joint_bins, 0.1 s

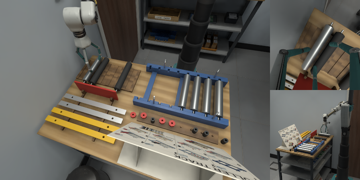R joints 82 69 -120 85 84 -54 -69, 486 -587 73, 1 -7 -100, 0 100 -7, 84, tips 0 -25 200, 52 30 200, -51 30 200. Torso joints 528. Base. Camera 983 -86 683, -52 -24 -82, -32 95 -7

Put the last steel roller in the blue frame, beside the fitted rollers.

125 126 128 125 129 132 128 123 128 128 128 128 128 128 128 128 128 128 128 128 128
